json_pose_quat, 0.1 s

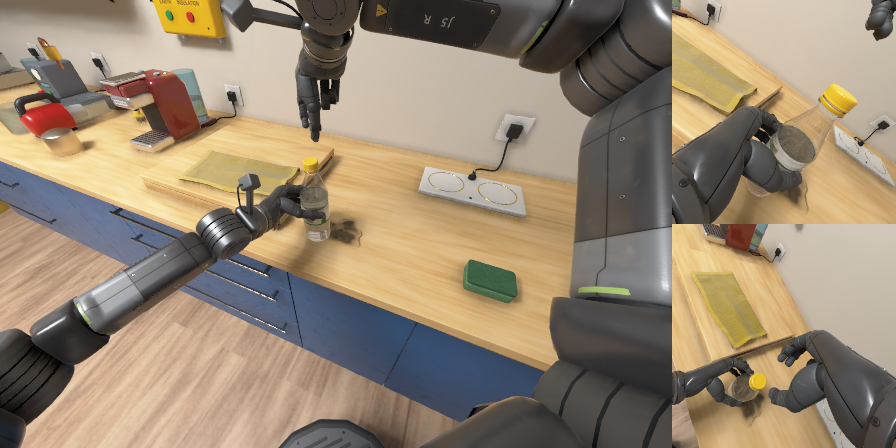R 528 -165 284, 0 0 -100, 99 -15 0, 42, tips 15 18 124, 23 75 126, 7 75 125, -10 40 66, -21 39 60. L 532 -164 98, -8 -93 -37, -100 9 0, 53, tips 14 -7 124, 21 -75 125, 4 -77 126, -13 -76 121, -28 -73 109. Head -22 42. Camera 90 -32 480, 66 -28 -70, -37 -93 1
{"right": {"position": [0.528, -0.165, 0.284], "rotation": [0.001, -0.757, -0.653, 0.001], "gripper": 0.042, "thumb": [0.015, 0.018, 0.124], "index": [0.023, 0.075, 0.126], "middle": [0.007, 0.075, 0.125], "ring": [-0.010, 0.040, 0.066], "little": [-0.021, 0.039, 0.060]}, "left": {"position": [0.532, -0.164, 0.098], "rotation": [0.414, 0.560, -0.609, 0.379], "gripper": 0.053, "thumb": [0.014, -0.007, 0.124], "index": [0.021, -0.075, 0.125], "middle": [0.004, -0.077, 0.126], "ring": [-0.013, -0.076, 0.121], "little": [-0.028, -0.073, 0.109]}, "head": [-0.383, 0.733]}

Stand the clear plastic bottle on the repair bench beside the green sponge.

{"right": {"position": [0.529, -0.176, 0.321], "index": [0.023, 0.074, 0.125]}, "left": {"position": [0.530, -0.166, 0.107], "rotation": [0.414, 0.559, -0.609, 0.380], "gripper": 0.038, "thumb": [0.014, -0.038, 0.119], "index": [0.020, -0.059, 0.122], "middle": [0.005, -0.067, 0.124], "ring": [-0.012, -0.071, 0.121], "little": [-0.027, -0.073, 0.109]}}
